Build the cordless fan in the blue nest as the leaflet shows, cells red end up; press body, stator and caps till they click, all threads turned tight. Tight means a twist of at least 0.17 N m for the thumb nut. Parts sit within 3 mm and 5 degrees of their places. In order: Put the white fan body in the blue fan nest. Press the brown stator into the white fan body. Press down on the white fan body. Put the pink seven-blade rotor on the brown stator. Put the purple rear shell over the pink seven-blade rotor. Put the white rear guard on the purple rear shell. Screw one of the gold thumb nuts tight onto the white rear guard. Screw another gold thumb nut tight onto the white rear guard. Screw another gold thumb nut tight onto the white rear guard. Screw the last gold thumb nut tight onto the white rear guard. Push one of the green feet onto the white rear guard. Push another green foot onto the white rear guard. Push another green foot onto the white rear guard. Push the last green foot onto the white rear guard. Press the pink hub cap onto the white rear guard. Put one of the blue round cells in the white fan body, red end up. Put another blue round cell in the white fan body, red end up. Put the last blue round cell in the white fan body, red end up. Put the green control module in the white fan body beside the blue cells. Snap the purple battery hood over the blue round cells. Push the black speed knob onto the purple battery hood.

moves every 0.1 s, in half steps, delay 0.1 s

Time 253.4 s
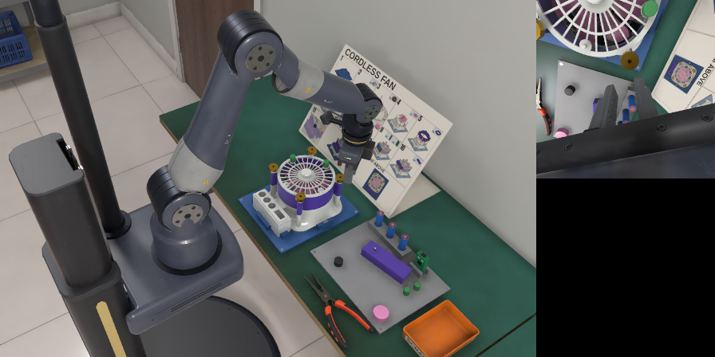C546 R558748481500600501535499594024e498636457

R554522416498470499500
R556522414498474499500
R556522414498474499500
R556524414500474500500
R556524414501476498500
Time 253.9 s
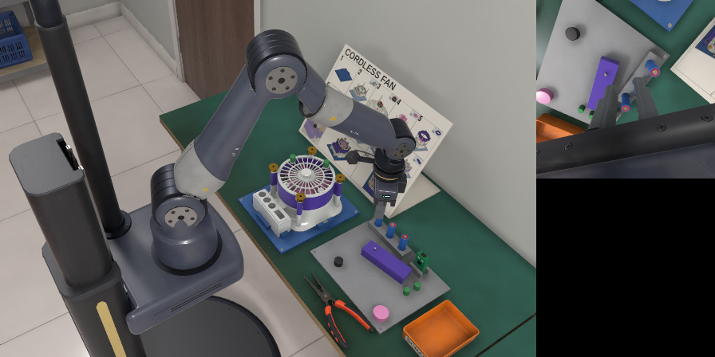C546 R573754458500600500508500600024e510643448

R554522416499476497500
R553522415498470499500
R554526416498468499500
R549532425498476499500
R540540438500486500500
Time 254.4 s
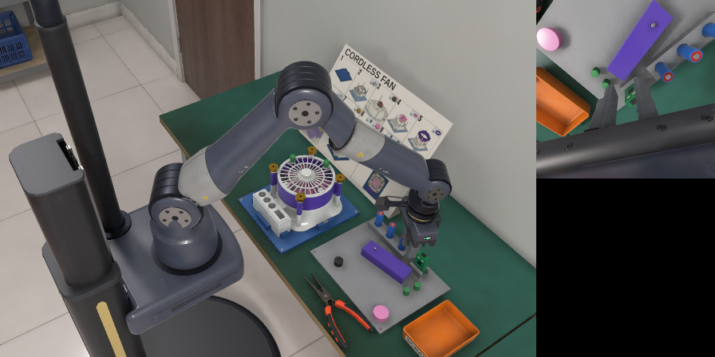C546 R588761435500600500482500598024e522653438

R523544465
R507542485
R501524498499500497500
hold
hold
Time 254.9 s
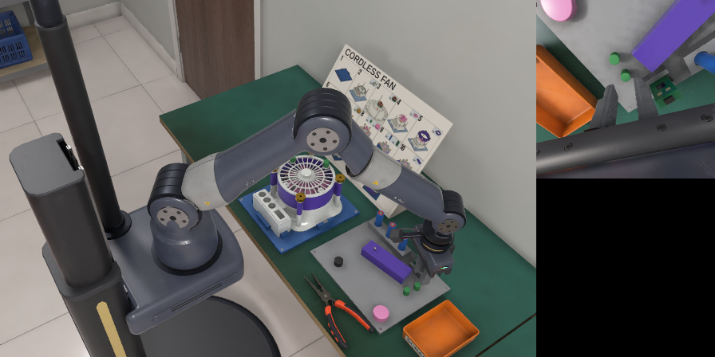C546 R593771428500600501478499598024e527659435

hold
R497498501
hold
R498506499
R497522498
R497534498
R498536499
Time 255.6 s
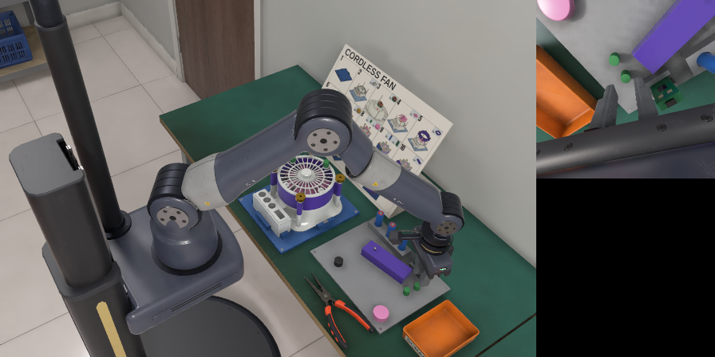C546 R593774428500600500478500598024e528661434

R498534499
R497530501
R497520501
hold
R498500499
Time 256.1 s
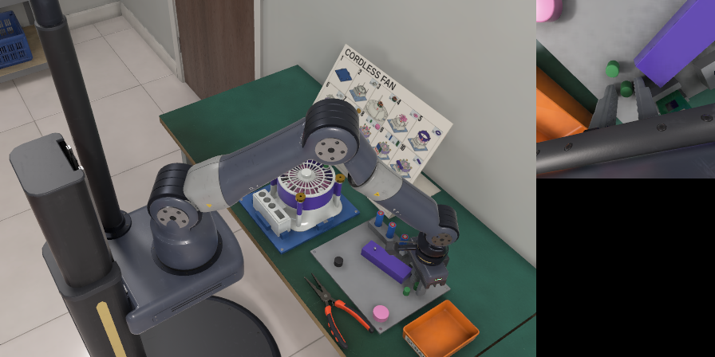C546 R593782428500600501478500598024e531665434

R498500499500500500475
hold
hold
hold
hold
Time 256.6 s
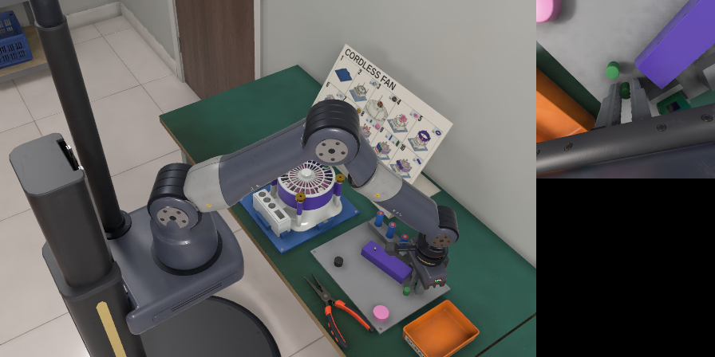C546 R593782428500600501478500598014e531665434

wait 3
R499498502
hold
R497498501
hold
hold
R500486500
R499472502
R497454501
R496438502
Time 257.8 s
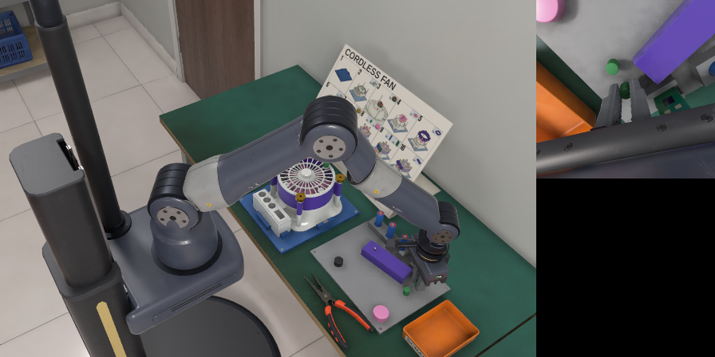C546 R592776428501600500478500598014e529662435

R485422509
R469418523
R448436540
R428460556
R420474560
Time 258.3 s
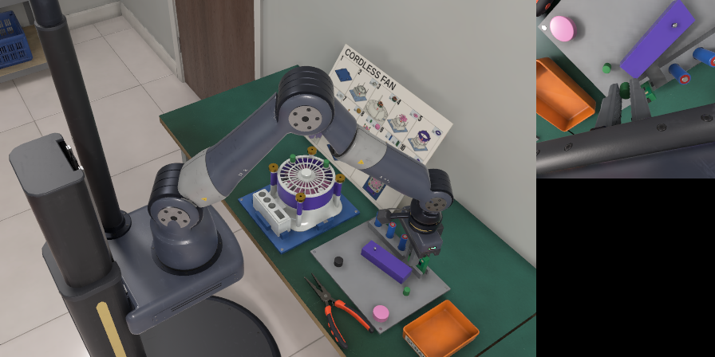C546 R582759436501600500478500598014e515647439

R419476562
R418478564
R416480563
R416480563
R419478562
